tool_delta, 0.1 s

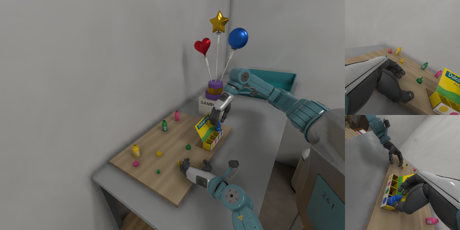R 183 450 667, -7 100 3, -83 -4 -56, 29, tips 15 26 124, 24 70 125, 6 70 125. L 56 508 484, 7 33 94, 100 0 -8, 52, tips 15 -13 124, 21 -80 125, 4 -80 125. Base. Camera 555, -4 51 86, 100 7 0

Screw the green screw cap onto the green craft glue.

R499503493500500500498t500499500i500498500m500498500 L500500500500500500501t500500500i500500500m500499500
